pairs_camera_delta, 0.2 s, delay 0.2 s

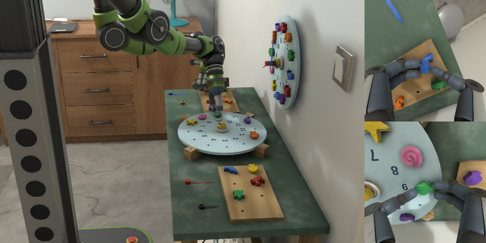R 128 -30 1594, 8 89 44, -9 -43 90, 29, tips 0 -23 127, 12 23 131, -12 23 131. L 112 -136 1864, 5 87 49, 54 -44 72, 19, tips 0 19 130, 12 -18 131, -12 -18 131. Base. Camera 728, -1 -90 -44

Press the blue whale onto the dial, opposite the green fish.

R: position x=+1 y=-3 z=-1 rotation rx=+0.5 ry=-0.1 rz=-0.1 grip=-15 thumb thumb_x=+0 thumb_y=+7 thumb_z=-3 index index_x=+0 index_y=-7 index_z=-3 middle middle_x=+0 middle_y=-7 middle_z=-3 | L: position x=-1 y=-1 z=-1 rotation rx=+0.1 ry=+0.0 rz=+0.0 grip=-1 thumb thumb_x=+0 thumb_y=+0 thumb_z=+0 index index_x=+0 index_y=+0 index_z=+0 middle middle_x=+0 middle_y=+0 middle_z=+0 | base forward=+0 left=+0 turn_left=+0.0
